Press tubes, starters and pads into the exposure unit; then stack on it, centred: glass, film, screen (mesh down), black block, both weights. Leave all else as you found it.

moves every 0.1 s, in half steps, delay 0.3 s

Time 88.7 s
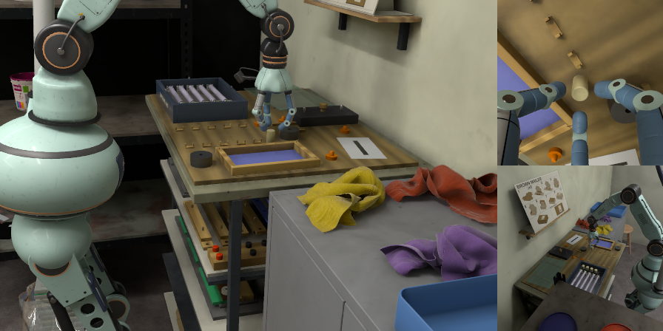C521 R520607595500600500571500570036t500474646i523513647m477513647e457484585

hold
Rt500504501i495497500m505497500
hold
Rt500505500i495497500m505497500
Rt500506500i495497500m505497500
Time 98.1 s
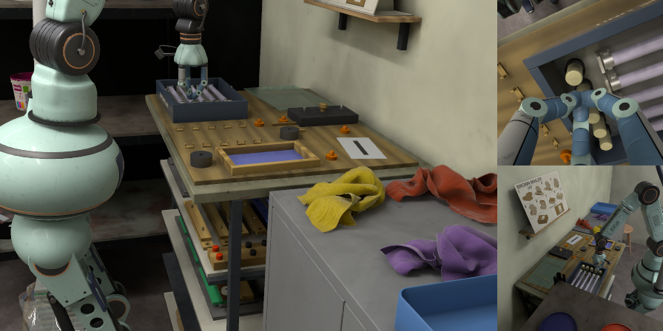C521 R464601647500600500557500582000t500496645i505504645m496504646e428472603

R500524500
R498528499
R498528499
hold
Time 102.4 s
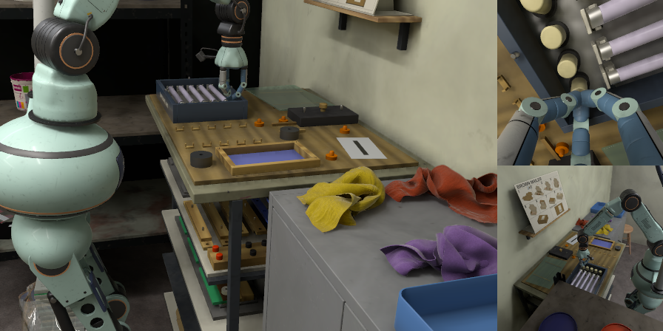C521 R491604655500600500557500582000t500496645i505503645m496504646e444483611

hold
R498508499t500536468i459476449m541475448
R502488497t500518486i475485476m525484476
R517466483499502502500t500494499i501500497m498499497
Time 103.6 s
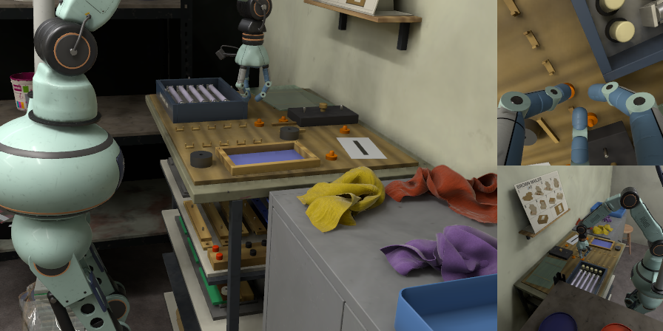C521 R508600639500600500562500579023t500480646i517509646m483510647e449483604

hold
hold
hold
R500518500498502499500
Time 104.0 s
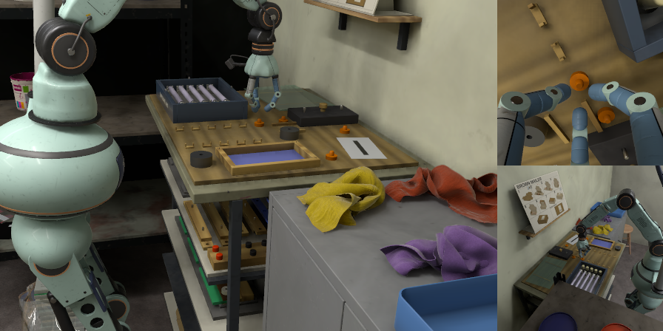C521 R513605634499600500563500577024t500480647i517510647m483510647e454487602

R500536500
R500544500
R500538500
R498522499
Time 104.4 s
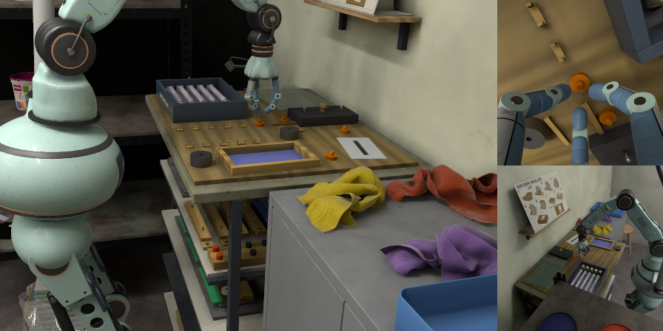C521 R513607634500600500564500577024t500480647i517510647m483510647e455487603

hold
hold
hold
Rt500505500i496498500m505498500
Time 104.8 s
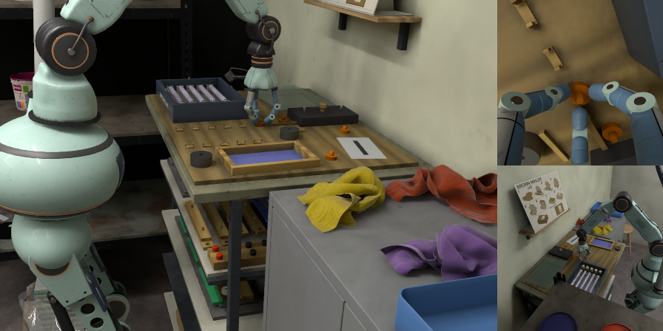C521 R513614634500600500564500577024t500480647i517510647m483510647e458491604

hold
Rt500505500i496498500m505497500
Rt500505500i495498500m505497500
Rt500505500i496498500m505497500
R500502500t500505500i499500500m501499500
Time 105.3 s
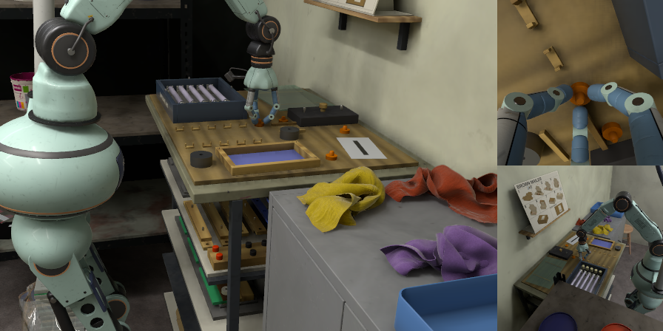C521 R513614634500600500564500577018t500483647i515508647m485509647e458491604

Rt500503498i495497497m505497497
Rt500507495i489494493m511493493
Rt500512493i483490489m517490489
Rt500512493i482490489m518490489
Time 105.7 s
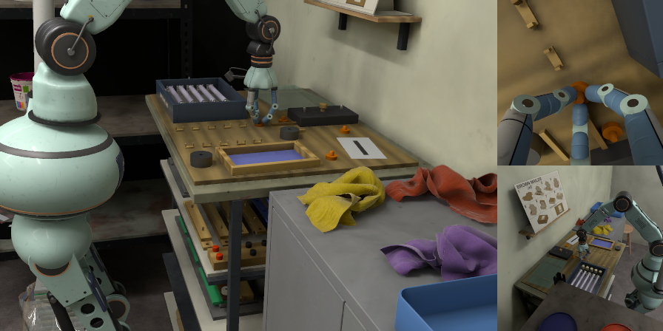C521 R513613634500600500564500577012t500487648i513508648m488507648e458490604

R498500499
R494484501
R483468503
R456456510500502500500
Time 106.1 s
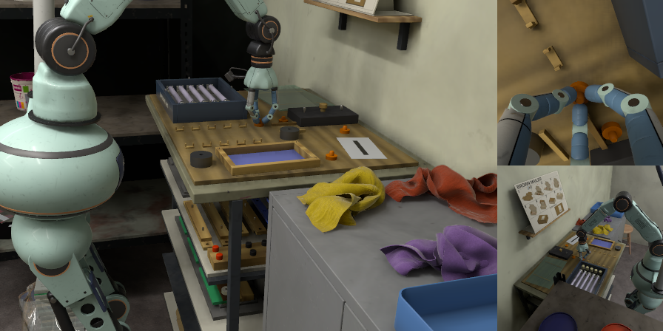C521 R513613634500600500564500577012t500487646i513507647m488507647e458491604

R428454517
R416452520500504500500
R413452521
R413452521
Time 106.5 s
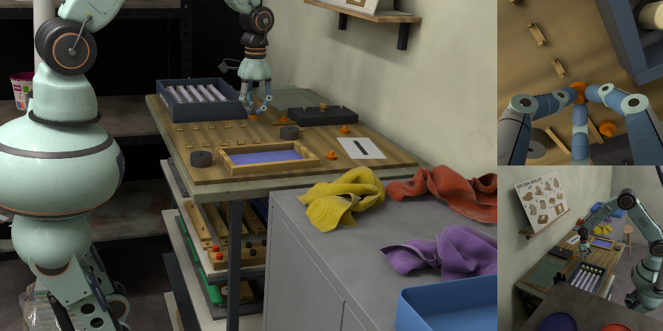C521 R506606635500600500565500576012t500487646i513507647m488507647e453486603

R420456518499502502500
R438466514
R458478509500502503500
R479490505
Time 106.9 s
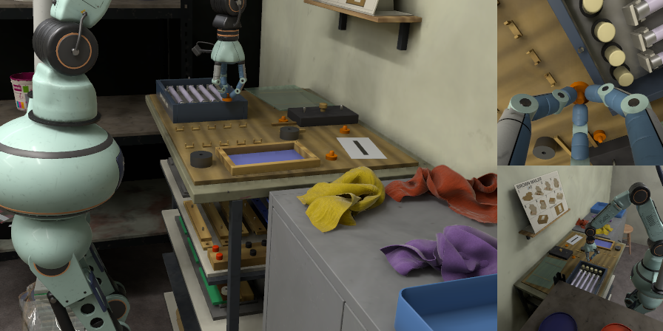C521 R487596640501600500566499575012t500487646i513507647m488507647e438476600

hold
hold
R502500501
hold
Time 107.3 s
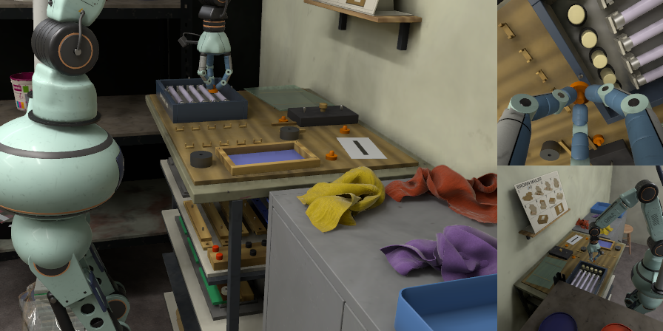C521 R479592641500600500567500574012t500487646i513507647m488507647e431472598

hold
R492508501504500495500
R484516501507500490500
R487524501
R494528501
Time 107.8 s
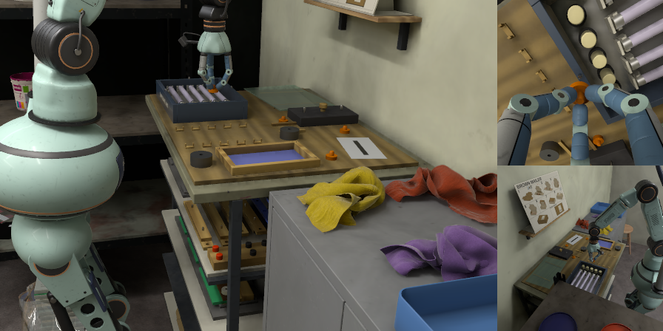C521 R480592642500600500567500574012t500487646i513507647m488507647e431472598

R502526501
R500520500
hold
R498502499501502498500
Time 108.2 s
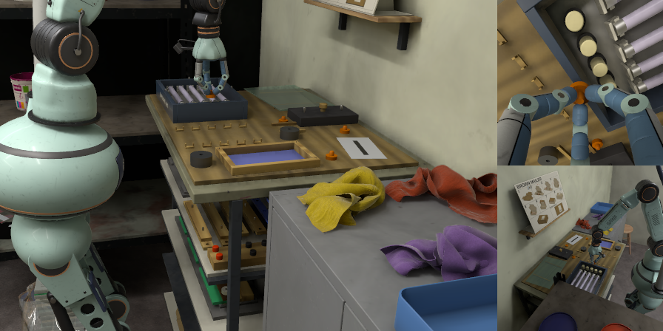C521 R477596642504600503567495574012t500487646i513507647m488507647e430472599

R500500500
hold
R500502500t500515492i478488486m521487486
R500508500t500524485i468482475m532482474
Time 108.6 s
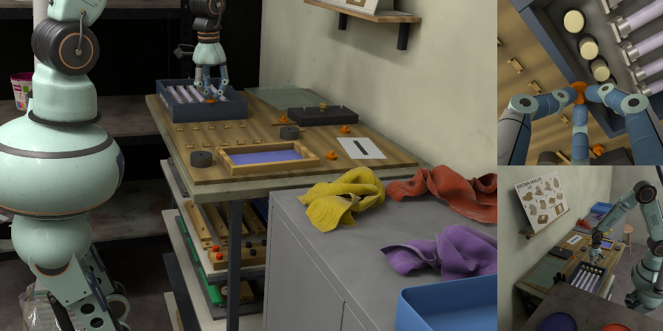C521 R477599642505600503567495574012t500487646i513507647m488507647e432473600

R500516500t500529480i463479467m536479466
R500526500m537479466
R500532500
R500532500
hold
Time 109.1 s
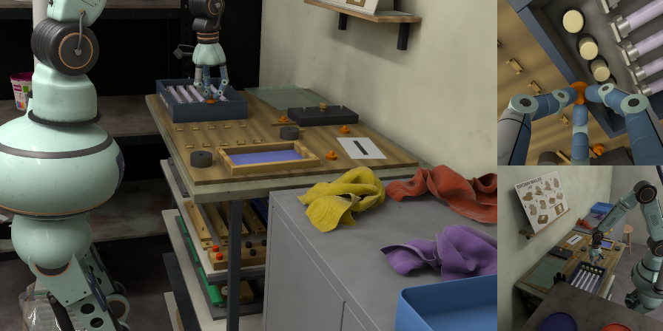C521 R477599642505600504568494574012t500488646i513507647m488507647e432473600

hold
R502522501t500526483i466480471m534480470
R502510501t500513492i479488485m520487485
R502496501t500498499i497498497m502498497
R504484498t500492501i504503499m495503499
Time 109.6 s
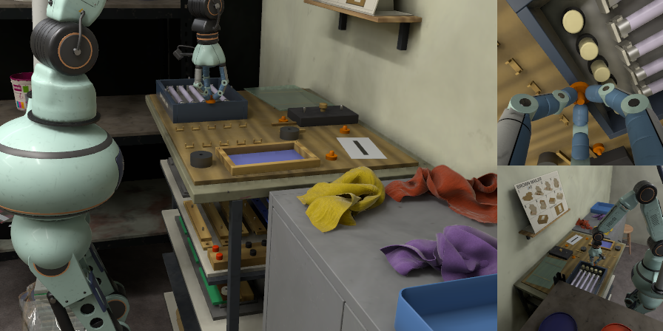C521 R477600642506600504568493573012t500488646i513508647m488508647e432473600

R523474479t500492501m494503499
R542474459499502502500m493504501
R563490442t500498501i503502501m497502501
R576506434499502502500
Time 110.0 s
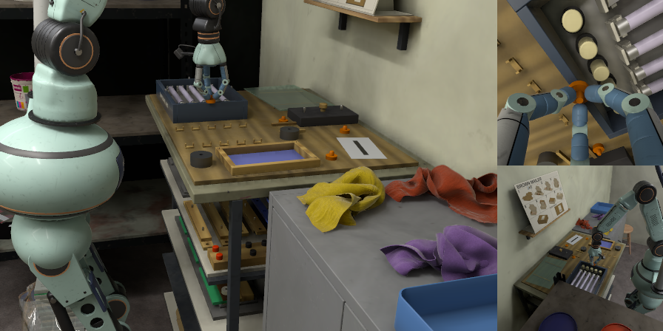C521 R478599642505600503568494574012t500485645i512506645m489506645e431472599

R579512429499504502500
R580512428
R579510429497504500500
R580512428
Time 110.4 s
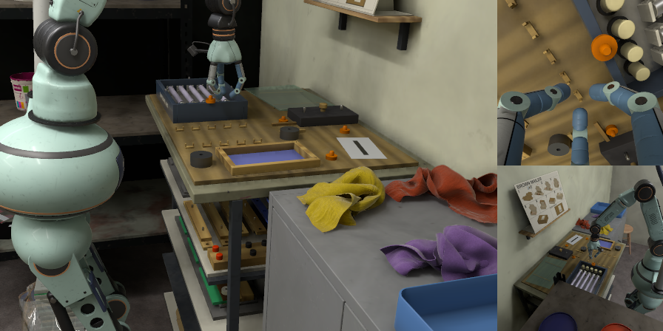C521 R490596630503600503568495573025t500479647i517510646m482510646e435473595

R582512429498504499500
R578512431500504500500
R579510429499504502500
R579510429497504500500
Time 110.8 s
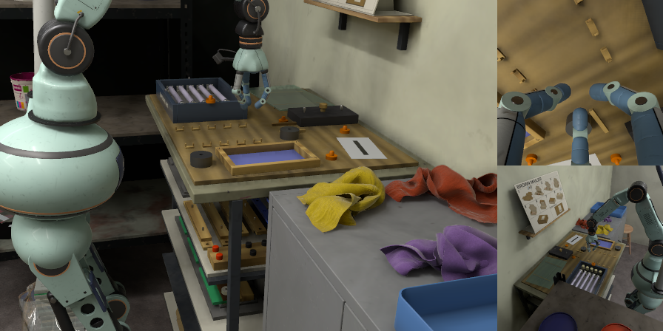C521 R508598615502600502570497571025t500480647i518510646m482510647e446477591

R579512429
R579512429498502499500
R579512429497504500500
R579512429497504500500
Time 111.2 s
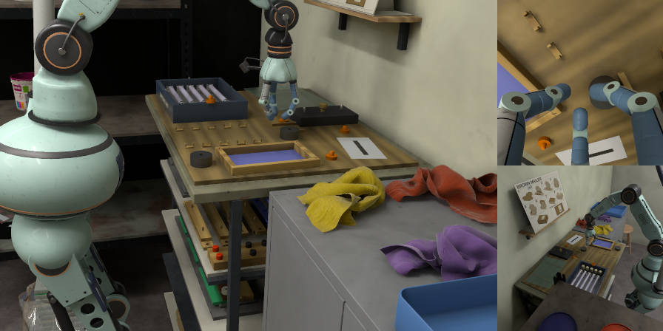C521 R525600599501600502573498569025t500480647i518510646m483510647e457485586

R579512429498504499500
R574510433498504499500
R558508448
R540506465500502500500
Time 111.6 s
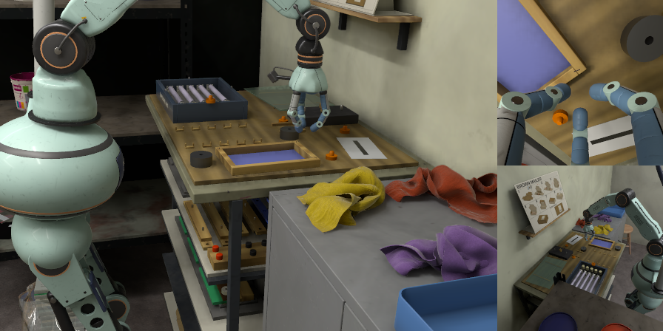C521 R542603584500600501574499567025t500480647i518510646m483510647e469495579

R520502483
hold
hold
hold
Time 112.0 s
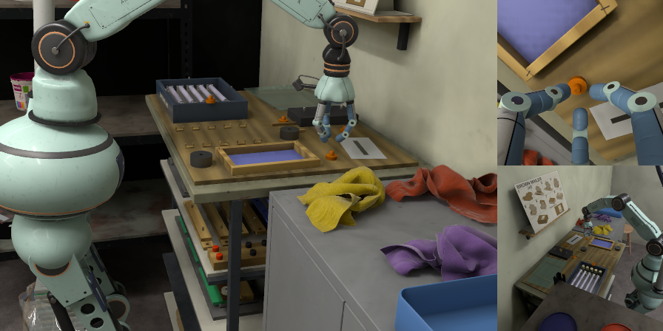C521 R555605572500600501576500566025t500480647i518510646m483510647e477505574

R500518500
R500536500
R500544500497500500500
R500538500
